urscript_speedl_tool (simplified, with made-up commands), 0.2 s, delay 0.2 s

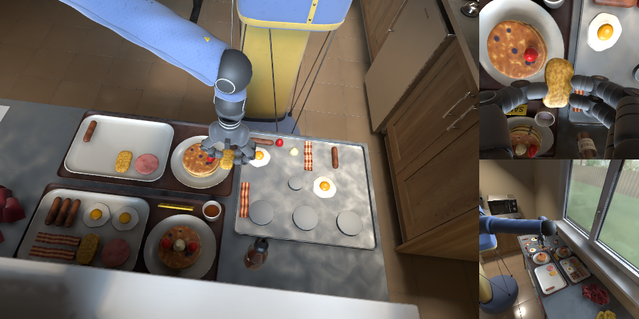R 22 808 482, 2 100 0, 99 -2 -10, 30, tips 0 -27 159, 15 25 160, -15 26 160. Base. Camera 938, 6 86 51, 100 -7 0

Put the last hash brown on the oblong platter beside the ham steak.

speedl(in_tool([-0.001, -0.229, -0.005, 0.00, 0.00, 0.00]), a=5)
rq_move(208)
set_thumb([0.000, 0.000, 0.000])
set_index([0.000, 0.000, 0.000])
set_middle([0.000, 0.000, 0.000])
set_base([0.000, 0.000, 0.00])
